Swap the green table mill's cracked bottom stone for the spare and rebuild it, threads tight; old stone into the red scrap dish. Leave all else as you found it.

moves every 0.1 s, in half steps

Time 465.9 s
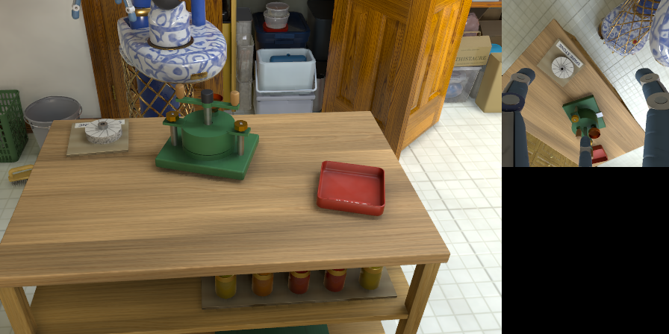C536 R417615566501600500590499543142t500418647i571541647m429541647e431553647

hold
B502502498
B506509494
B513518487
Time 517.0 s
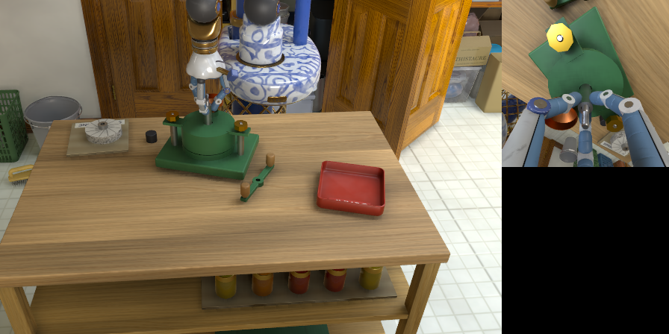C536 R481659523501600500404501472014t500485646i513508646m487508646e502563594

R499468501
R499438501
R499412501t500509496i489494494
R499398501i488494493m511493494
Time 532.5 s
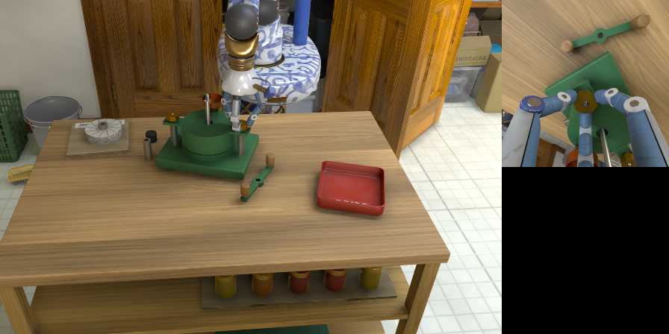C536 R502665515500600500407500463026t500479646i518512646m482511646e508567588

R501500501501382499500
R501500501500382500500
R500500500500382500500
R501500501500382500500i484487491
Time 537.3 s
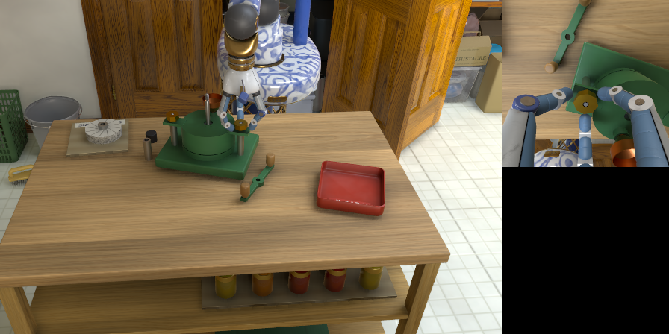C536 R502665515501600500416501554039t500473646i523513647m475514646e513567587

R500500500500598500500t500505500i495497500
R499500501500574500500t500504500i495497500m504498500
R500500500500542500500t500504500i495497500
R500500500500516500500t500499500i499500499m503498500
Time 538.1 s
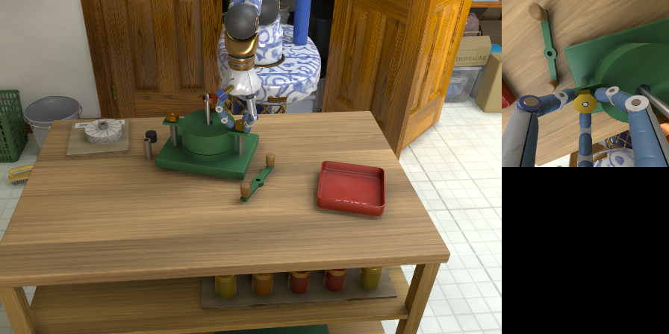C536 R502665515501600500445500584031t500476647i521512647m481511646e516567587

R500498500500436500500t500512496i484492493m512493494
R500500500500408500500t500513494i483490491m515491492
R500498500500390500500t500513494i482489490m516491491
R500498500500382500500
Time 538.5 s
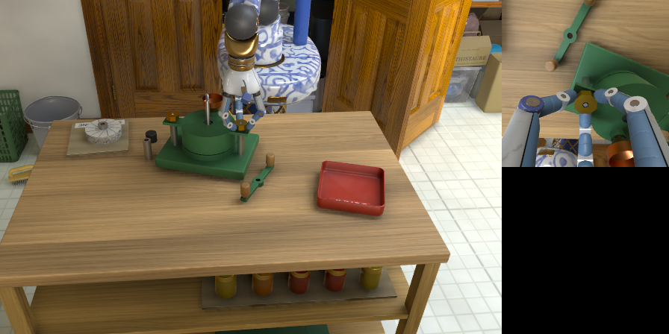C536 R502665514501600500404500529027t500478646i519511646m482510646e512567587

R500498500500384500500i483489491
R500498500499384499500
R500498500499382499500
R501498501500380500500e469500504
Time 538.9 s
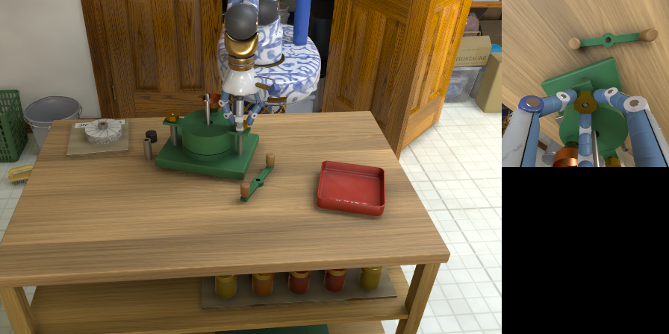C536 R502665514501600500416501445027t500478646i519511646m482510645e508567588

R501498501500380500500
R500498500500382500500
R500498500500382500500
R500498500500384500500
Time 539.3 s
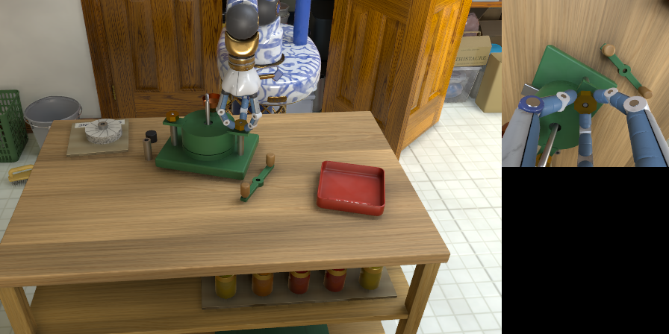C536 R502665514501600500488500401027t500478646i519511646m482510645e502567589

R500498500500382500500
R501500501500382500500
R501500501501382501500
R499498501503384500500
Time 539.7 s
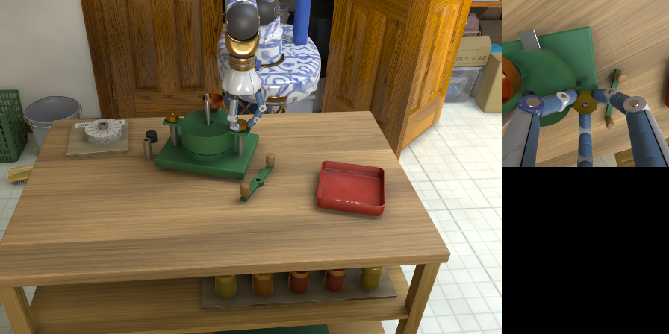C536 R502665514500600500568500427027t500478646i518510646m482510645e497568589

R499500501501382499500e465512500
R499500501500382500500
R500500500500382500500
R500500500500382500500
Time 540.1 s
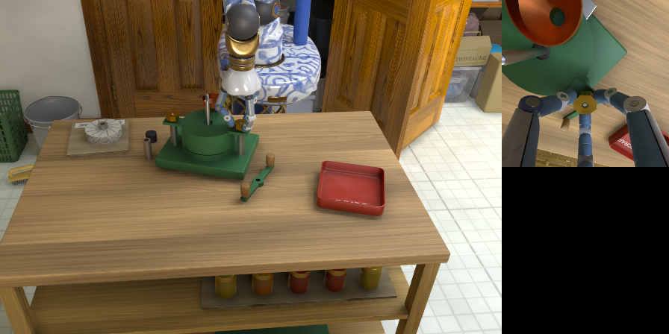C536 R502665514501600500600499506027t500478646i519510646m482510645e490570589

R500500500500384500500m517492492
R500500500500382500500e465518500
R500500500501384501500t500510496i487492493m513494494
R500500500500402500500t500504499i495497498m505497498
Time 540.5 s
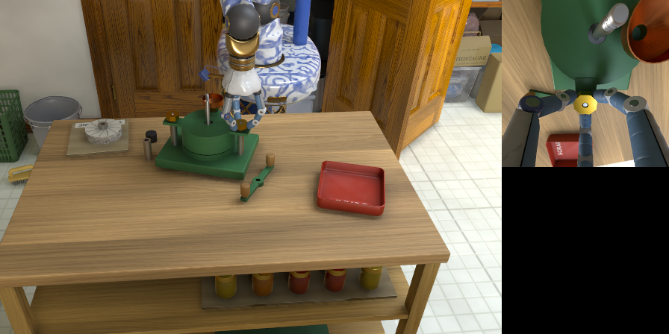C536 R502665515500600500562500579027t500478646i519510646m482511645e483574589

R500500500500424500500t500499500i500501500m499500500
R499500501501458499500t500499500i501501500
R500500500500486500500t500498500m499501500
R500502500500498500500t500498500i502500500m499501500
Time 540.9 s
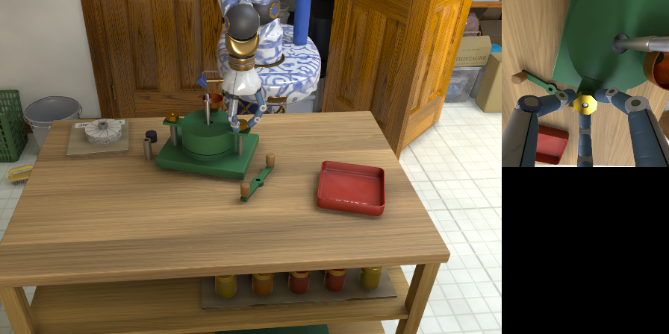C536 R502665515501600500539500592031t500475646i520512646m480511646e480575589

Rt500495500i506503500m496503500
R500500500t500495500m495503500
R500498500500502500500
R500498500500528500500m497502501
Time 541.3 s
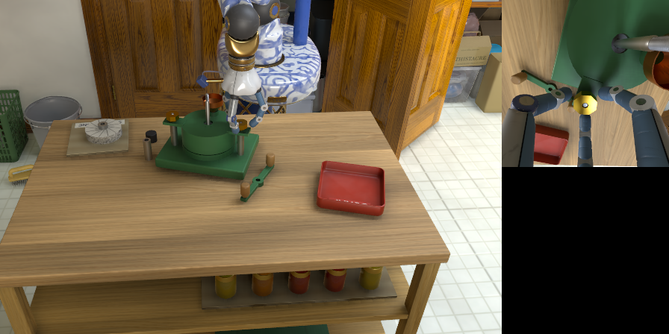C536 R502665515501600500541499591042t500470646i526514646m475514646e480575589

R500500500500562500500
R501500501500590500500
R501500501500608500500
R500498500499616501500
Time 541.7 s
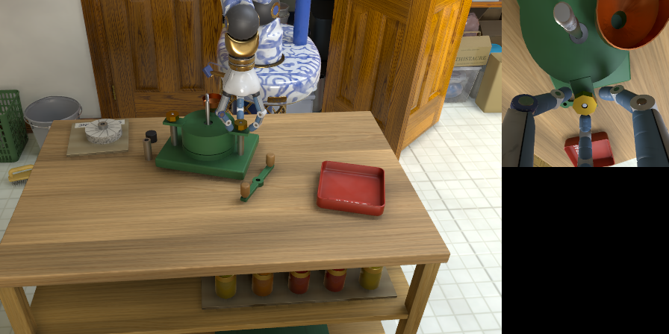C536 R502665515501600500590499544044t500470646i526515646m474515647e485572589

R500498500499616501500
R500498500500616500500e524490500
R500498500500618500500
R500500500500618500500
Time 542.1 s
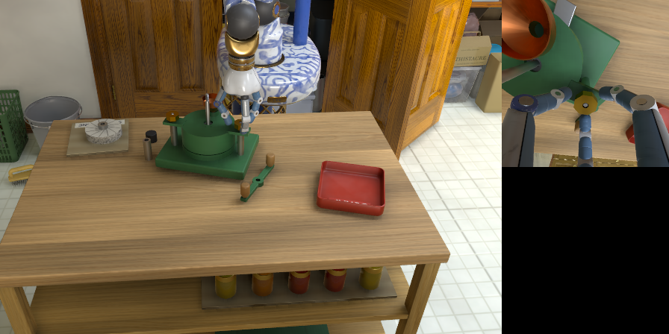C536 R502665515501600500592500460044t500470646i526515646m474515647e492570589

R500500500500618500500
R500498500500618500500
R500498500500618500500
R500500500500616500500
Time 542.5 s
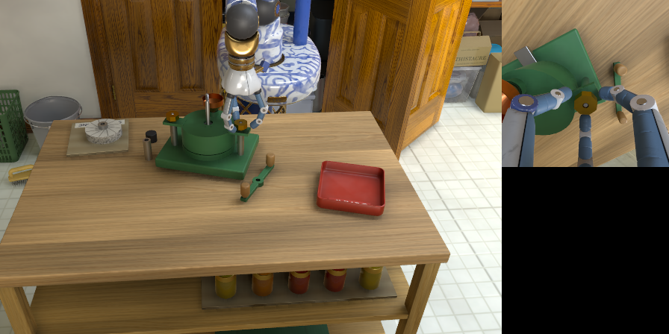C536 R502665515501600501528500404044t500470646i526515646m474515647e498568589

R500500500500616500500
R500498500500618500500
R500498500500618500500
R500500500500620500500
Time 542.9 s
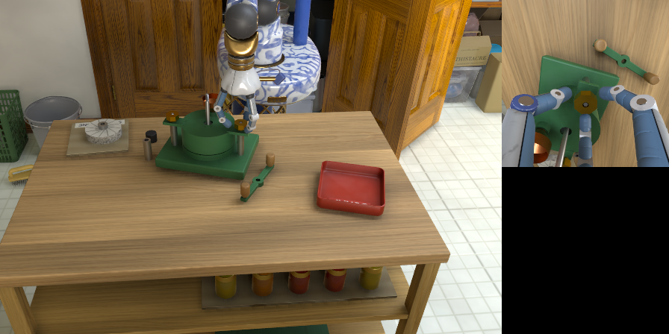C536 R502665515501600500444501417044t500470646i526515646m474515647e504567588

R500500500500618500500
R501500501500616500500e518496499
R501498501500616500500
R500498500501618501500
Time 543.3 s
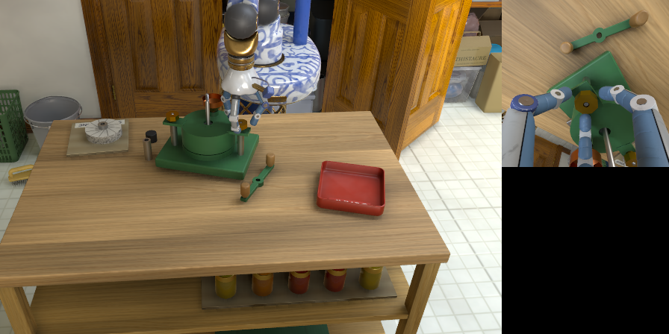C536 R502665515501600500401501489044t500470646i526515646m474515647e508566588

R500500500501620501500t500501500i499500500m502499500
R500500500500618500500t500504500i496498500m505497500
R500500500500616500500
R500500500500600500500t500504500i496498500m505497500
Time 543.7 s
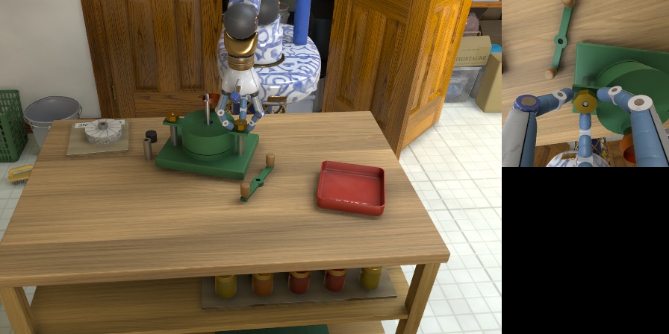C536 R502665515501600500426501568036t500474646i523513646m478512647e514567587

R500500500501578501500t500504500i496498500m505497500
R500498500501546501500t500504500i496498500m505497500
Rt500504500i496498500m505497500
R500500500t500499500i499500500m502499499
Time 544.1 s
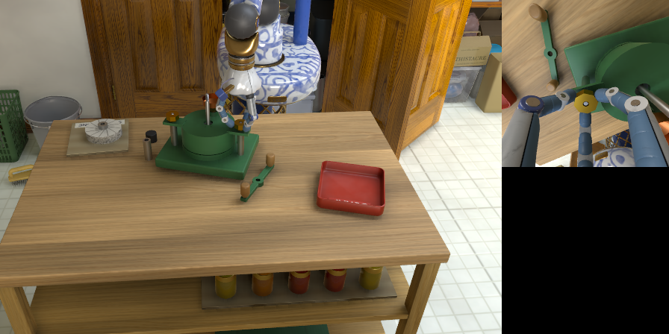C536 R502665515501600501448500586030t500477647i520512647m481511648e516567587

Rt500504498i493496497m507496496
R500500500500498500500t500510496i487492493m514492492
R500500500500472500500t500514494i482489490m519489489
R500500500499440499500
R500498500499410499500i483490491m518491491
